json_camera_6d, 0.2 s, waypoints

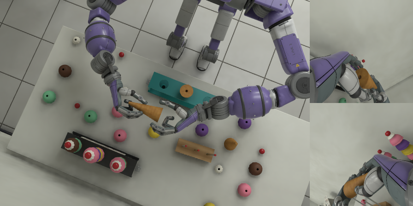R -49 17 1192, 93 37 -5, -37 92 -13, 24, tips 15 26 124, 24 65 126, 6 65 125, -10 43 56. L 12 39 1189, -93 -37 2, 37 -92 12, 70, tips 15 -4 125, 24 -89 125, 7 -90 125, -10 -41 66. Base. Camera 2256, 0 -13 -99
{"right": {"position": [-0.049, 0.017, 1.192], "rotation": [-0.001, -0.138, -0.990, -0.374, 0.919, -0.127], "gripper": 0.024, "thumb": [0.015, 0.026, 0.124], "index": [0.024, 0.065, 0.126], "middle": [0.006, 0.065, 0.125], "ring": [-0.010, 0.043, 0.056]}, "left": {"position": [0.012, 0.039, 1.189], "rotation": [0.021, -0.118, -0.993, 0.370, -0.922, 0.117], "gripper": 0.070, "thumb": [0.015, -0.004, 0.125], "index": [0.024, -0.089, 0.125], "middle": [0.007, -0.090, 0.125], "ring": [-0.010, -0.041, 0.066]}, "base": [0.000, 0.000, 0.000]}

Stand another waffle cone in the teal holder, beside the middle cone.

{"right": {"position": [-0.049, 0.017, 1.192], "rotation": [-0.002, -0.137, -0.991, -0.374, 0.919, -0.127], "gripper": 0.009, "thumb": [0.017, 0.039, 0.121], "index": [0.023, 0.058, 0.124], "middle": [0.006, 0.058, 0.122], "ring": [-0.010, 0.043, 0.056]}, "left": {"position": [0.012, 0.039, 1.189], "rotation": [0.019, -0.119, -0.993, 0.369, -0.922, 0.117], "gripper": 0.070, "thumb": [0.015, -0.005, 0.124], "index": [0.024, -0.090, 0.125], "middle": [0.007, -0.090, 0.125], "ring": [-0.010, -0.041, 0.066]}, "base": [0.000, 0.000, 0.000]}
